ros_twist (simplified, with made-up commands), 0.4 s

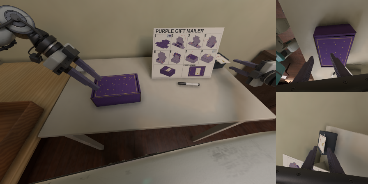R 525 -719 880, 97 -2 -26, -26 0 -97, 36. L 465 113 936, -14 -52 -84, 99 -5 -14, 60. Base. Camera 144 -14 1235, 61 -12 -78, -19 -98 0

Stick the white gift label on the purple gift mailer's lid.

right_twist: {linear: {x: 0.108, y: -0.011, z: -0.029}, angular: {x: 0.00, y: 0.00, z: -0.02}}
right_gripper: {position: 0.036}
left_twist: {linear: {x: 0.000, y: 0.000, z: 0.000}, angular: {x: 0.00, y: 0.00, z: 0.00}}
left_gripper: {position: 0.060}
cmd_vel: {linear: {x: 0.000, y: 0.000}, angular: {z: 0.000}}
